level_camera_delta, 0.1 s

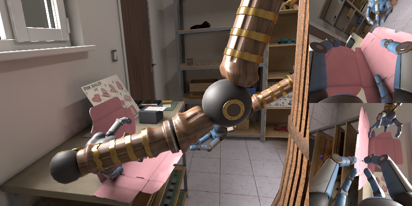R 115 419 923, -90 33 -29, -43 -55 72, 38, tips 0 -29 179, 29 0 179, 0 28 178, -28 0 178. L -139 355 781, 36 26 90, 90 17 -40, 162, tips 0 91 179, 90 0 179, 0 -91 179, -88 -1 180. Base. Camera 454, -2 25 97, 100 8 0

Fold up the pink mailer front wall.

R500518501501502515501t500500500i500500499m500500500r499500500 L500507499500501500499t500500500i500500500m501501501r458500484 B500500500
